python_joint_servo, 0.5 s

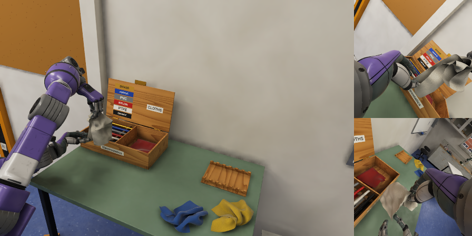R joints 161 -3 -125 41 106 -115 110, 601 -103 293, 0 0 -100, 9 -100 0, 0, tips 15 38 125, 21 53 126, 4 51 126, -12 47 122. L joints 83 14 -64 118 -23 -93 146, 589 -42 160, 81 -56 -17, -57 -82 0, 21, tips 15 -29 124, 21 -65 125, 4 -66 125, -13 -67 121. Torso joints 331. Base. Camera -154 -777 787, 83 32 -46, 39 -92 6
right.servo_j([2.804, -0.059, -2.173, 0.709, 1.842, -2.009, 1.924])
right.gripper.move(0.000)
right.move_thumb(0.015, 0.038, 0.125)
right.move_index(0.021, 0.053, 0.126)
right.move_middle(0.004, 0.051, 0.126)
right.move_ring(-0.012, 0.047, 0.122)
left.servo_j([1.454, 0.246, -1.110, 2.052, -0.409, -1.619, 2.550])
left.gripper.move(0.021)
left.move_thumb(0.015, -0.029, 0.124)
left.move_index(0.021, -0.065, 0.125)
left.move_middle(0.004, -0.066, 0.125)
left.move_ring(-0.013, -0.067, 0.121)
torso.move(0.331)
base.move(0.000, 0.000, 0.000)

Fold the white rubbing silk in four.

right.move_thumb(0.016, 0.053, 0.121)
right.move_index(0.020, 0.044, 0.123)
right.move_middle(0.005, 0.045, 0.123)
right.move_ring(-0.012, 0.048, 0.122)
left.servo_j([1.465, 0.215, -1.101, 1.971, -0.407, -1.568, 2.558])
left.gripper.move(0.023)
left.move_thumb(0.015, -0.027, 0.124)
left.move_index(0.021, -0.066, 0.125)
